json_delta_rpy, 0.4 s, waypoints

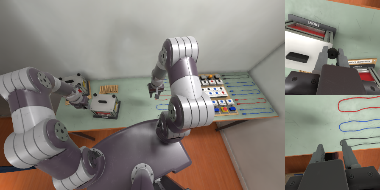R 328 -259 205, 0 1 -100, -25 -97 0, 44. L 442 217 177, 1 0 -100, 36 93 1, 24. Base. Camera 3 -27 889, 45 -19 -87, -39 -92 0

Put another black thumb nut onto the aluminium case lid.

{"left": {"position": {"x": 4.6, "y": -15.3, "z": 1.8}, "rotation": {"roll": -0.4, "pitch": 0.3, "yaw": 6.0}, "grip": 0.16}, "base": {"forward": 0.0, "left": -0.1, "turn_left": 0.0}}
